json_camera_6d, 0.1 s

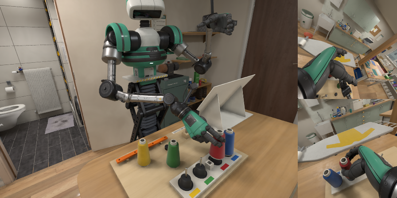R 254 141 518, 80 57 17, -4 34 -94, 35, tips 15 20 124, 23 70 125, 6 71 125, -10 42 56, -22 42 51. L 258 -298 560, -68 54 -51, -70 -26 66, 96, tips 15 12 123, 21 -106 124, 4 -106 125, -13 -107 122, -28 -104 102. Base. Camera 464, -5 -93 -36
{"right": {"position": [0.254, 0.141, 0.518], "rotation": [0.598, -0.747, -0.292, -0.039, 0.337, -0.941], "gripper": 0.035, "thumb": [0.015, 0.020, 0.124], "index": [0.023, 0.070, 0.125], "middle": [0.006, 0.071, 0.125], "ring": [-0.010, 0.042, 0.056], "little": [-0.022, 0.042, 0.051]}, "left": {"position": [0.258, -0.298, 0.560], "rotation": [-0.221, -0.803, -0.553, -0.703, -0.261, 0.661], "gripper": 0.096, "thumb": [0.015, 0.012, 0.123], "index": [0.021, -0.106, 0.124], "middle": [0.004, -0.106, 0.125], "ring": [-0.013, -0.107, 0.122], "little": [-0.028, -0.104, 0.102]}, "base": [0.000, 0.000, 0.000]}

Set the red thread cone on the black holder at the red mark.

{"right": {"position": [0.254, 0.154, 0.524], "rotation": [0.597, -0.747, -0.293, -0.041, 0.337, -0.941], "gripper": 0.021, "thumb": [0.016, 0.038, 0.120], "index": [0.023, 0.062, 0.123], "middle": [0.005, 0.062, 0.122], "ring": [-0.010, 0.042, 0.056], "little": [-0.021, 0.041, 0.051]}, "left": {"position": [0.258, -0.298, 0.560], "rotation": [-0.222, -0.804, -0.552, -0.703, -0.260, 0.661], "gripper": 0.096, "thumb": [0.015, 0.012, 0.123], "index": [0.021, -0.106, 0.124], "middle": [0.004, -0.106, 0.125], "ring": [-0.013, -0.107, 0.122], "little": [-0.028, -0.104, 0.102]}, "base": [0.000, 0.000, 0.000]}
